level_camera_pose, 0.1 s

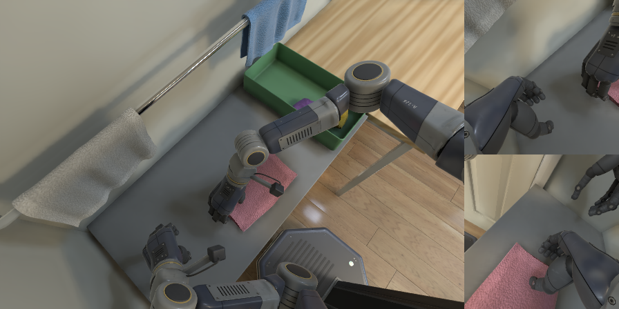R -16 739 144, 10 100 -2, -68 5 -73, 50, tips 15 14 124, 21 79 126, 4 79 125, -12 79 122, -27 82 110. L -145 651 43, 8 99 6, 61 0 -79, 45, tips 15 -17 124, 21 -76 125, 4 -77 125, -12 -78 122, -28 -80 109. Camera 775, -2 92 40, 100 3 0
R496685286510600498432505427050t500500500i500500500m500500500r500500500l500500500 L464663261508599506561500421045t500500500i500500500m500500500r500500500l500500500

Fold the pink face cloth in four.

R496687286509600498432505426050i499500500 Lt500501500
